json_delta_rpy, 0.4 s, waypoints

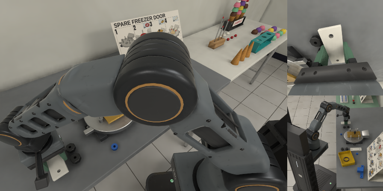R 568 -103 46, 1 0 -100, 83 55 1, 43. Base. Camera 311 108 529, -8 -70 -71, -100 9 2

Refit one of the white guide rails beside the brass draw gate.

{"arm": {"position": {"x": -71.4, "y": -112.5, "z": 69.5}, "rotation": {"roll": -0.3, "pitch": 0.1, "yaw": 0.0}, "grip": 0.35}, "base": {"forward": 0.1, "left": 0.0, "turn_left": 0.0}}
